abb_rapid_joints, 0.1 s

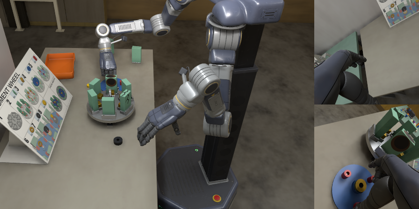R joints 61 38 -72 75 73 -89 -90, 427 -223 46, 0 0 -100, -8 100 0, 72, tips 15 -12 123, 15 105 124, 6 45 77, -10 40 66, -21 39 60. L joints 75 32 -21 120 46 -116 -22, 341 419 274, 0 0 -100, -100 0 0, 96, tips 15 12 123, 21 -106 124, 4 -106 125, -13 -107 122, -28 -104 102. Torso joints 661. Base. Camera 527 1099 987, -19 -74 -64, -98 22 4
T_ROB_R: MoveAbsJ [60.7,38.3,-71.7,75.0,73.0,-88.6,-89.7], vmax, fine, tool0;
T_ROB_R: g_MoveTo 71.7;
T_ROB_R: Set_thumb [15.0,-11.8,123.0];
T_ROB_R: Set_index [15.0,105.2,123.8];
T_ROB_R: Set_middle [6.1,44.6,77.5];
T_ROB_R: Set_ring [-10.2,40.1,65.9];
T_ROB_R: Set_little [-21.4,38.7,60.0];
T_ROB_L: MoveAbsJ [74.9,31.8,-20.6,119.6,45.9,-115.5,-21.8], vmax, fine, tool0;
T_ROB_L: g_MoveTo 96.0;
T_ROB_L: Set_thumb [15.0,12.0,123.1];
T_ROB_L: Set_index [21.1,-105.7,124.2];
T_ROB_L: Set_middle [4.0,-106.2,125.3];
T_ROB_L: Set_ring [-12.6,-106.9,121.5];
T_ROB_L: Set_little [-28.2,-104.4,102.2];
Set_torso [661.4];
Set_base [0.0,0.0,0.0];

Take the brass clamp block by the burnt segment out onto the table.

T_ROB_R: Set_thumb [15.0,-12.4,122.8];
T_ROB_R: Set_index [14.7,105.4,124.0];
T_ROB_R: Set_middle [6.0,43.1,75.3];
T_ROB_R: Set_ring [-10.3,40.3,65.1];
T_ROB_R: Set_little [-21.1,38.8,60.1];
